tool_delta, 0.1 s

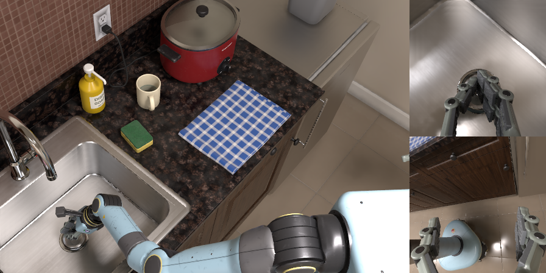R 783 1305 888, -72 67 21, 57 39 72, 104. L -286 1472 630, -58 82 -2, -4 0 100, 0. Camera 2266, 8 82 57, 100 -9 0

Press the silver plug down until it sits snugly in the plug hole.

R500500500 L499500502501500500500
